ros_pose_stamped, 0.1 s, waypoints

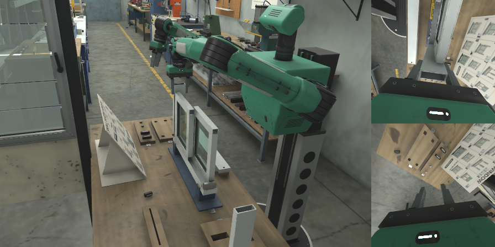R 509 -465 1189, 25 1 -97, 63 76 17, 40. L 446 -205 1126, 0 0 -100, 100 0 0, 56. Base. Camera 800 1012 1577, -27 -86 -44, -96 29 2
right_pose: {position: {x: 0.5091, y: -0.4647, z: 1.1887}, orientation: {x: 0.343, y: 0.931, z: 0.047, w: 0.117}}
right_gripper: {position: 0.0403}
left_pose: {position: {x: 0.4463, y: -0.2047, z: 1.1260}, orientation: {x: 0.706, y: 0.708, z: 0.000, w: 0.002}}
left_gripper: {position: 0.0559}
base: {forward: 0.0000, left: 0.0000, turn_left: 0.000}

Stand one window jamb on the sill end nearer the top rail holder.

right_pose: {position: {x: 0.5091, y: -0.4643, z: 1.1892}, orientation: {x: 0.343, y: 0.931, z: 0.047, w: 0.117}}
left_pose: {position: {x: 0.4463, y: -0.2024, z: 1.1138}, orientation: {x: 0.706, y: 0.709, z: 0.000, w: 0.000}}
left_gripper: {position: 0.0462}
